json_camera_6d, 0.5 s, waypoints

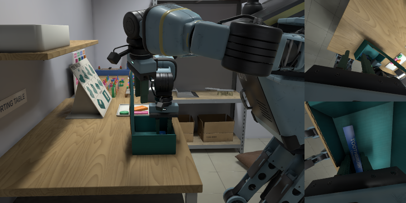R 44 127 1139, 0 97 24, -100 1 -3, 32. L -32 -17 846, -1 88 47, -38 -44 81, 36. Base. Camera 439, -1 -97 -25
{"right": {"position": [0.044, 0.127, 1.139], "rotation": [0.027, 0.236, -0.971, -1.000, 0.011, -0.025], "gripper": 0.032}, "left": {"position": [-0.032, -0.017, 0.846], "rotation": [-0.925, 0.171, -0.339, -0.380, -0.438, 0.814], "gripper": 0.036}, "base": [0.000, 0.000, 0.000]}

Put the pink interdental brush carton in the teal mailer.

{"right": {"position": [0.028, 0.031, 1.180], "rotation": [0.019, 0.230, -0.973, -1.000, 0.002, -0.019], "gripper": 0.032}, "left": {"position": [-0.031, -0.017, 0.846], "rotation": [-0.925, 0.171, -0.339, -0.380, -0.439, 0.814], "gripper": 0.036}, "base": [0.000, 0.000, -0.001]}
